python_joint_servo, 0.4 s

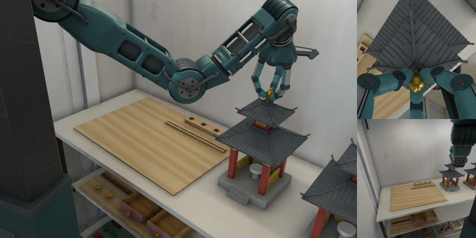R joints 55 47 87 30 -104 148, 427 -398 327, -1 4 -100, -99 13 1, 12, tips 0 -14 152, 12 7 152, -13 8 151. Torso joints 736. Base. Camera -465 -523 732, 79 36 -50, 42 -91 2
arm.servo_j([0.960, 0.815, 1.521, 0.528, -1.817, 2.590])
arm.gripper.move(0.012)
arm.move_thumb(0.000, -0.014, 0.152)
arm.move_index(0.012, 0.007, 0.152)
arm.move_middle(-0.013, 0.008, 0.151)
torso.move(0.736)
base.move(0.000, 0.000, 0.000)

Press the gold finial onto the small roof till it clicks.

arm.servo_j([0.960, 0.810, 1.522, 0.527, -1.813, 2.587])
arm.gripper.move(0.000)
arm.move_thumb(0.000, -0.005, 0.147)
arm.move_index(0.001, -0.002, 0.145)
arm.move_middle(-0.002, -0.002, 0.144)
